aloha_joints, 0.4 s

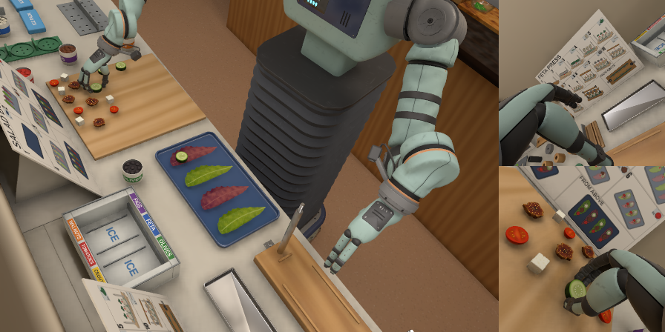R joints 34 73 -69 88 38 -33 81, 459 -439 25, 0 0 -100, 99 -17 0, 28, tips 12 19 105, 18 60 106, 3 60 106. L joints 34 27 24 102 73 -132 41, 506 401 286, 0 0 -100, -100 0 0, 81, tips 13 10 103, 18 -89 104, 3 -90 105. Torso joints 343. Base. Camera 963 445 908, -55 -34 -76, -68 71 17
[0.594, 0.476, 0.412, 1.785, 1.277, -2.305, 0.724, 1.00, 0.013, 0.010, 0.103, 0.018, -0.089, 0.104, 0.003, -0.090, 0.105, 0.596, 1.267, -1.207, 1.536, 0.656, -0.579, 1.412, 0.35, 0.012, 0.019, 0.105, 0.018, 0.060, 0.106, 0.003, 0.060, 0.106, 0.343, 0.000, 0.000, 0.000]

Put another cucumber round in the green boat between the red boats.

[0.594, 0.476, 0.412, 1.786, 1.277, -2.305, 0.724, 1.00, 0.013, 0.010, 0.103, 0.018, -0.089, 0.104, 0.003, -0.090, 0.105, 0.596, 1.272, -1.207, 1.542, 0.658, -0.581, 1.413, 0.14, 0.013, 0.026, 0.103, 0.018, 0.057, 0.105, 0.003, 0.058, 0.105, 0.343, 0.000, 0.000, 0.000]
